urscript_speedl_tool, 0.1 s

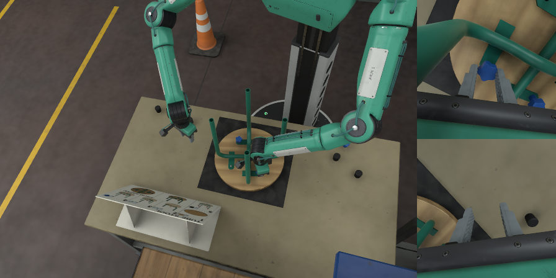R -250 1316 749, 1 100 0, -75 1 66, 43. L 58 1374 596, 0 100 2, -19 -2 98, 29. Base. Camera 1431, -10 87 48, 99 12 0

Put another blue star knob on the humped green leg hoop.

speedl(in_tool([0.000, 0.000, 0.000, 0.00, 0.00, 0.00]), a=5) # right
rq_move(156) # right
speedl(in_tool([0.001, -0.005, -0.005, -0.04, -0.02, -0.02]), a=5) # left
rq_move(212) # left
set_base([0.000, 0.000, 0.00])
